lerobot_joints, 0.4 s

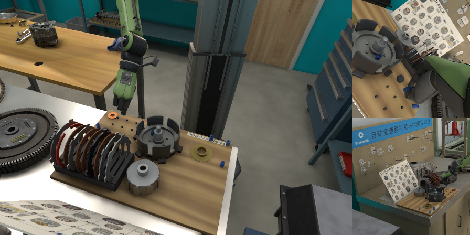R joints -37 43 102 -34 38, 284 -425 106, -2 -23 -97, 99 -11 0, 2, tips 15 35 124, 16 59 125, 7 44 66, -10 41 58. Torso joints 925. Base. Camera 900 -337 617, -74 12 -66, 10 99 7
{"j1.pos": -36.8, "j2.pos": 43.0, "j3.pos": 101.6, "j4.pos": -33.5, "j5.pos": 37.9, "grip.pos": 2, "thumb_x.pos": 15.4, "thumb_y.pos": 34.9, "thumb_z.pos": 123.9, "index_x.pos": 15.8, "index_y.pos": 58.9, "index_z.pos": 124.9, "middle_x.pos": 6.7, "middle_y.pos": 44.1, "middle_z.pos": 66.4, "ring_x.pos": -9.8, "ring_y.pos": 41.0, "ring_z.pos": 58.3, "t1.pos": 925.4, "forward.pos": 0.0, "left.pos": 0.0, "turn_left.pos": 0.0}

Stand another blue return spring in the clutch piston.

{"j1.pos": -49.8, "j2.pos": 58.1, "j3.pos": 106.3, "j4.pos": -24.4, "j5.pos": 42.0, "grip.pos": 0, "thumb_x.pos": 16.1, "thumb_y.pos": 41.5, "thumb_z.pos": 121.7, "index_x.pos": 17.5, "index_y.pos": 52.6, "index_z.pos": 122.4, "middle_x.pos": 6.7, "middle_y.pos": 45.1, "middle_z.pos": 63.3, "ring_x.pos": -9.8, "ring_y.pos": 42.4, "ring_z.pos": 56.5, "t1.pos": 925.3, "forward.pos": 0.0, "left.pos": 0.0, "turn_left.pos": 0.0}
